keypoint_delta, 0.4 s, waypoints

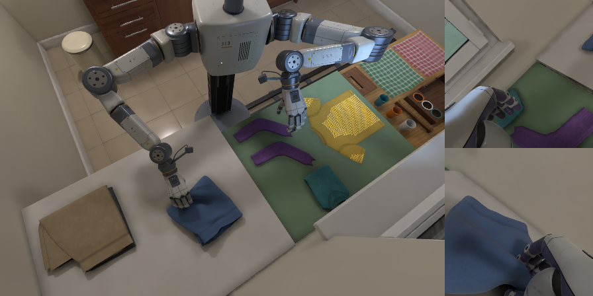R -122 883 129, 16 93 -33, 41 -37 -83, 26, tips 15 27 124, 21 67 125, 4 67 125, -12 67 122, -28 68 109. L 264 712 404, 3 99 -10, -33 10 94, 78, tips 15 -1 125, 21 -94 125, 4 -94 125, -12 -95 122, -28 -95 106. Base. Camera 914, 3 93 37, 100 -3 0

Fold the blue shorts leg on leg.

R498498502494505510504496490t500493500i500507500m499507500r500509500l500509500 L459511493506507484504488477t500502500i500501500m500501500r500501500l500502501 B500500500
